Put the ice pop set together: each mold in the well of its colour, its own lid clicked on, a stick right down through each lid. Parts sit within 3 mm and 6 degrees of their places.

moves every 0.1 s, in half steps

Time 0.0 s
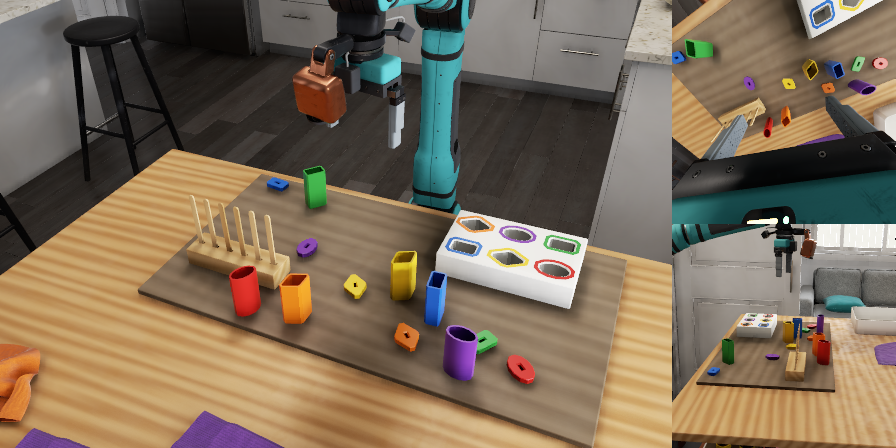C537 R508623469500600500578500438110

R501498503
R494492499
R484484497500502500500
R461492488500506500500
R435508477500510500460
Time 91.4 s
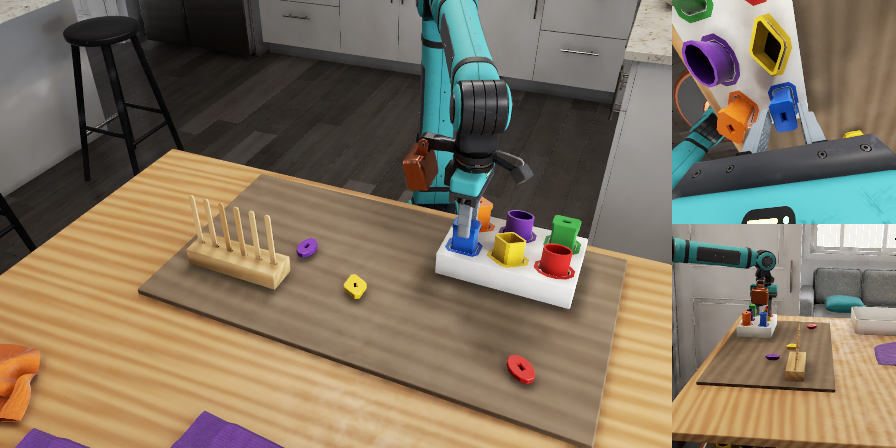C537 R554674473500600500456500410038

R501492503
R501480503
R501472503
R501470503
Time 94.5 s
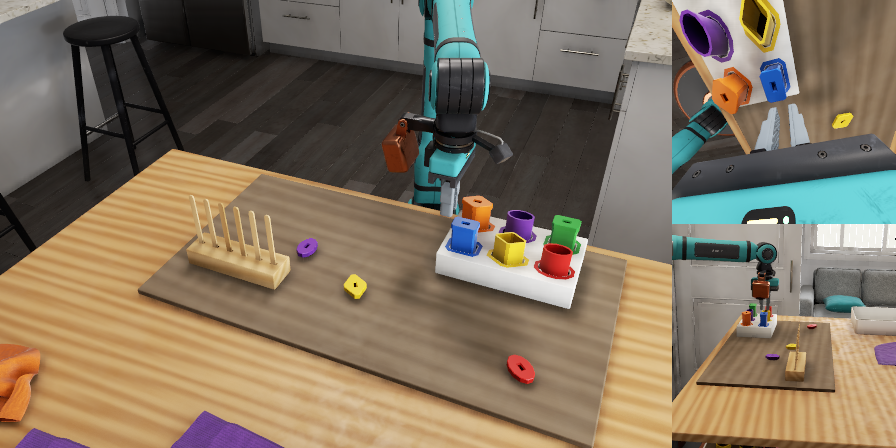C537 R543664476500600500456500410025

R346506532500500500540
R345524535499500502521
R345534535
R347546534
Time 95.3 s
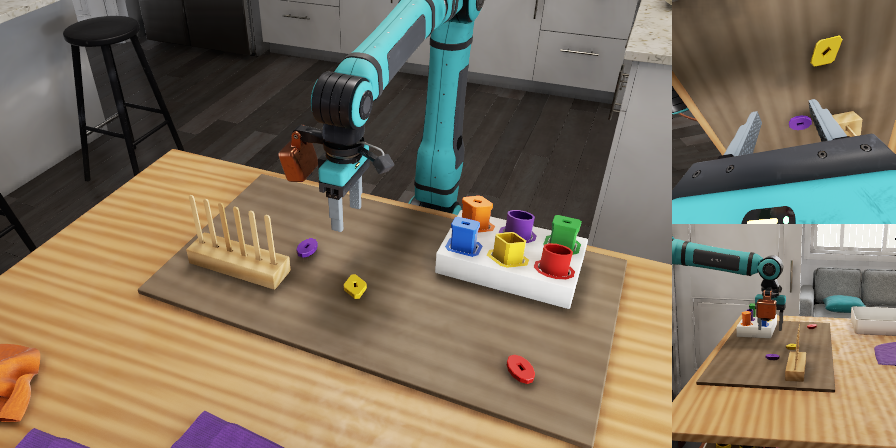C537 R498675485501600500456500410068

R382578527
R412570519
R442558514
R470542507
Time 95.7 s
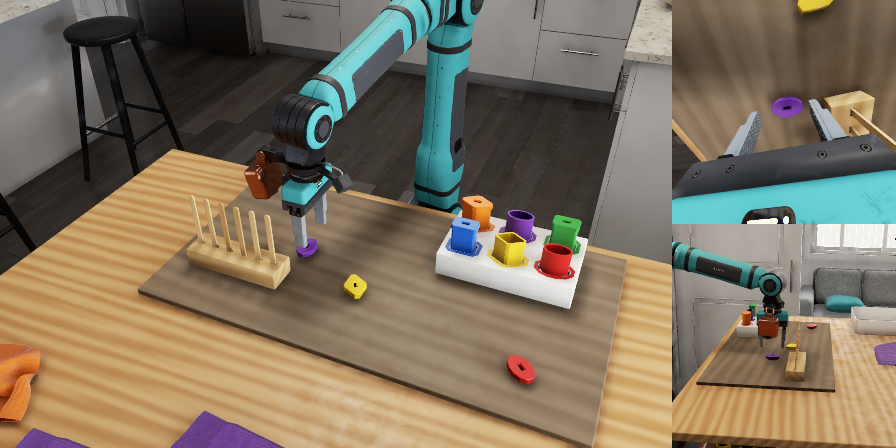C537 R483686488500600500456500410068

R487526505
R494514504
hold
R499502502
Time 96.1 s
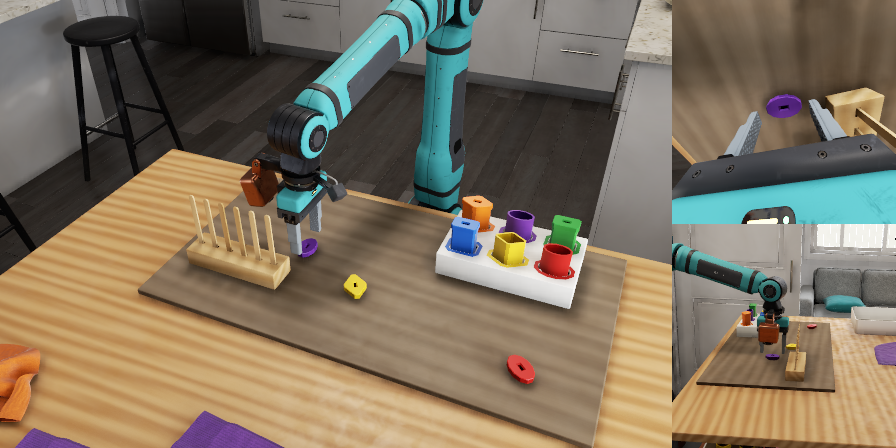C537 R481690489500600500456500410068

hold
hold
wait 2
R502510501500504500500
R502520501500508500500
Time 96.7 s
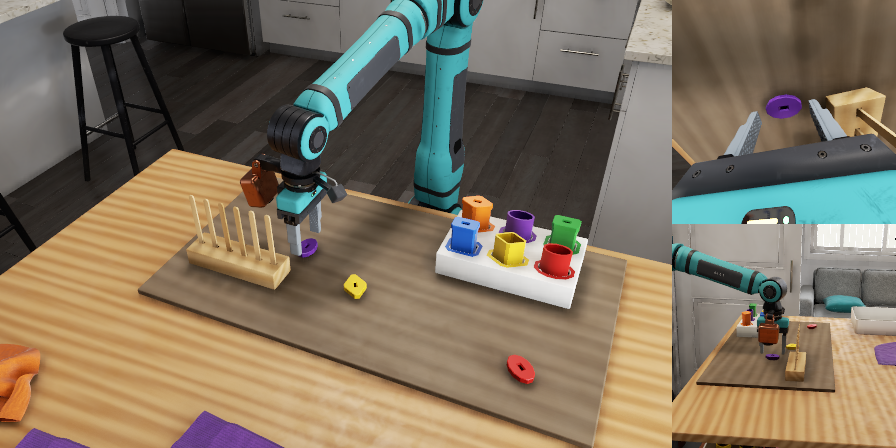C537 R481691489500600500455500411068

R502528501500510500500
R502526501
R502520501
R502512501500502500500
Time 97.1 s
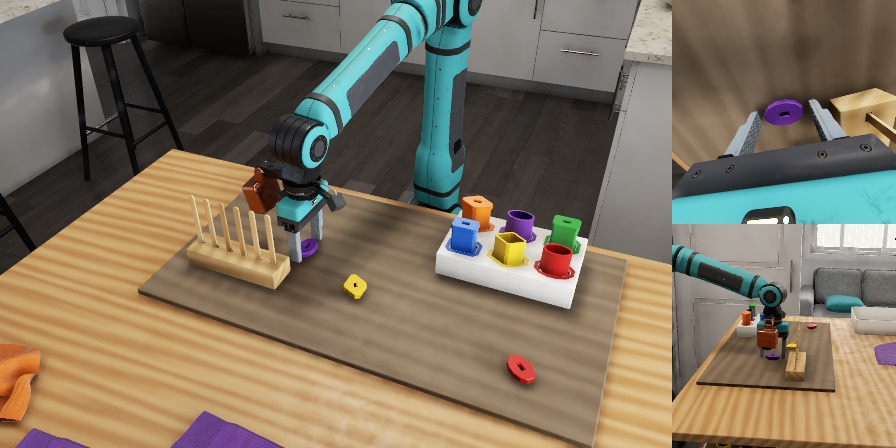C537 R481695489500600500452500412068

hold
hold
hold
R501498503500500500460
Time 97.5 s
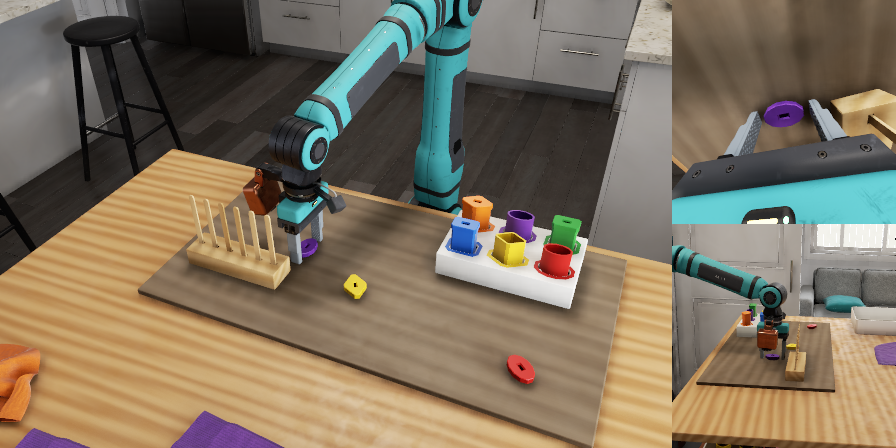C537 R481695489500600500451500413067

R501498503500500500460
R501498503500500500460
R502498501500500500490
R504488500500498500490
R511472501500496500490
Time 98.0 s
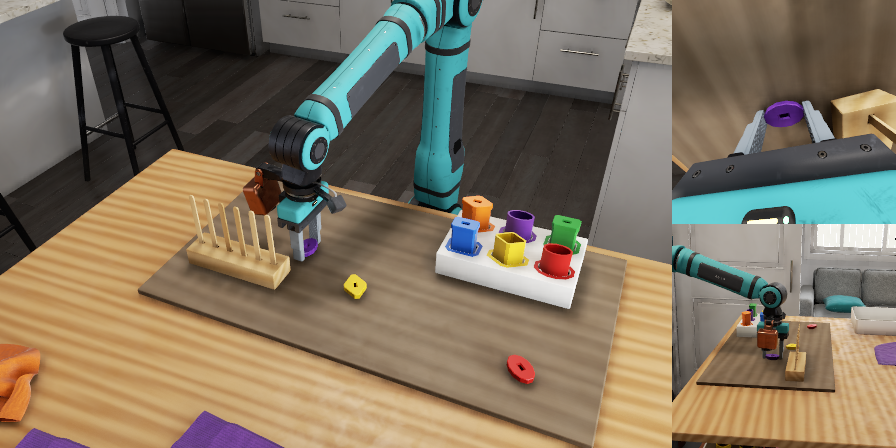C537 R481695489500600500452500412050

R530448499500488500500
R556426499500474500500
R584416497500462500500
R605416496500452500500
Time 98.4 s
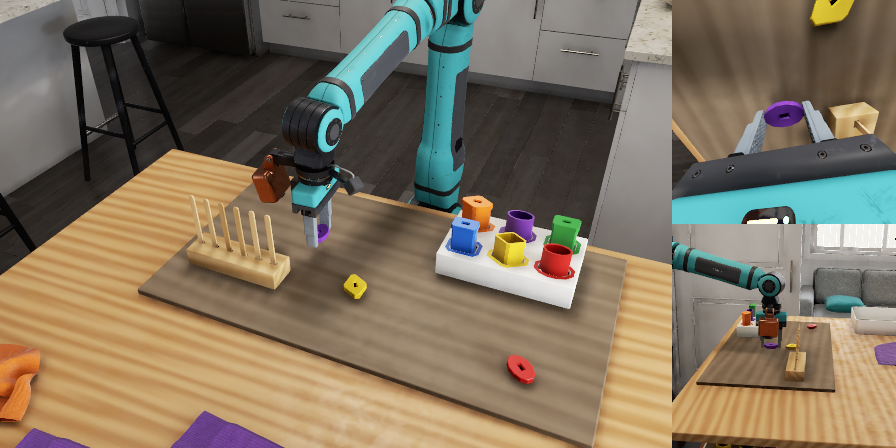C537 R489685488499600500463500407050

R614422496500448500500
R616430495500444500500
R618438496501444498500
R621444495499444497500
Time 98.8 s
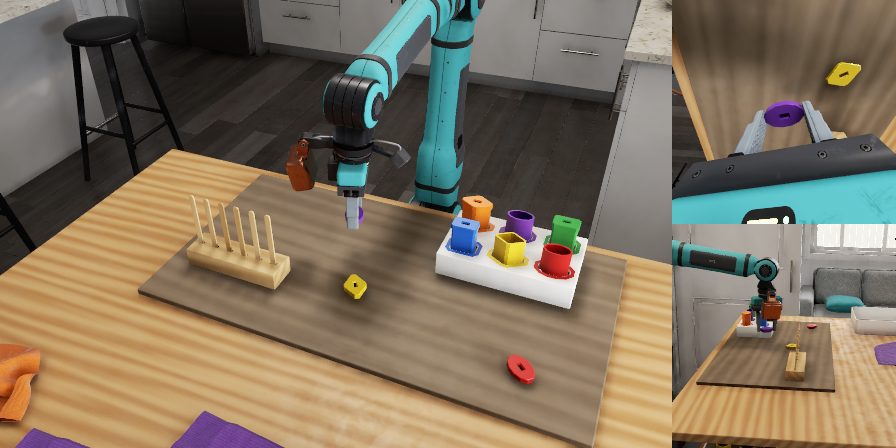C537 R506675487499600500491500400050

R621450495499444497500
R621452495499444497500
R621456495498444499500
R621460495500444500500
